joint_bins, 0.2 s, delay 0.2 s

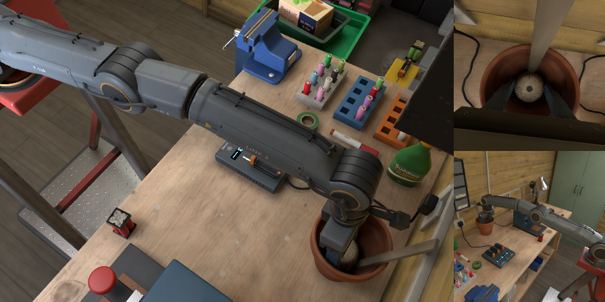R joints -6 73 24 -1 72 6, 914 87 68, 18 0 -98, 0 -100 0, 75. Torso joints 672. Camera 869 -256 877, -31 43 -85, 82 57 -2

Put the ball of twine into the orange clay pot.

128 116 131 128 137 128 150 128
